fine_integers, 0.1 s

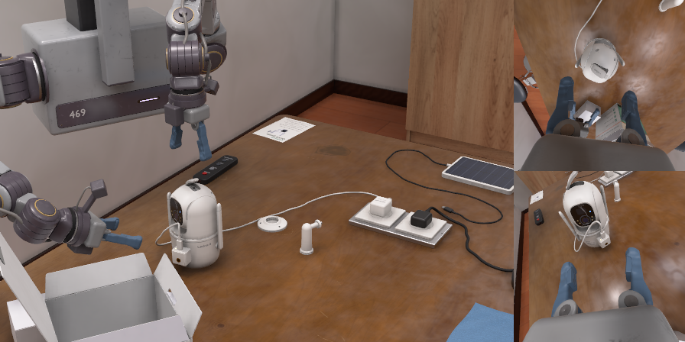R 412 -117 131, -14 88 -45, 99 16 -1, 72. L 366 44 247, 0 0 -100, 95 30 0, 70. Base. Camera 1710 -517 889, -80 42 -43, 47 88 -2
41213,-11674,13091,-14043,-16357,-8547,7200,36613,4421,24726,-18517,-25365,19,7014,0,0,0

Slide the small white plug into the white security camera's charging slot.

40833,-12066,13391,-14123,-16307,-8597,7200,36692,4449,24923,-18502,-25344,-5,7014,2,-3,1
